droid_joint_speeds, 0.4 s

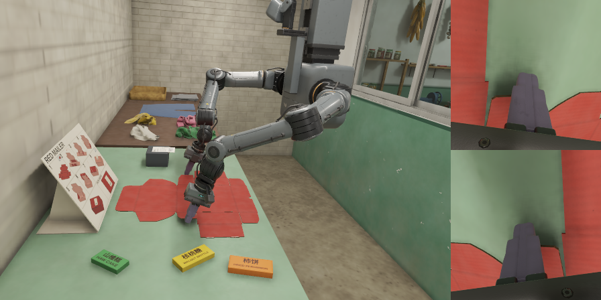R joints 90 17 -120 92 -59 -22 84, 537 -107 28, 35 -8 -93, -92 15 -36, 0. L joints 85 47 -112 86 -47 -13 30, 598 311 31, 35 -3 -93, 93 -11 36, 0. Torso joints 734. Base. Camera 777 1308 643, -27 -91 -32, -96 26 7

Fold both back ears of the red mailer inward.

[0.08, -0.02, 0.02, 0.04, -0.07, 0.06, 0.07, 1.00, 0.06, 0.02, 0.03, 0.09, -0.09, -0.03, 0.07, 1.00, -0.005, 0.000, 0.000, 0.000]
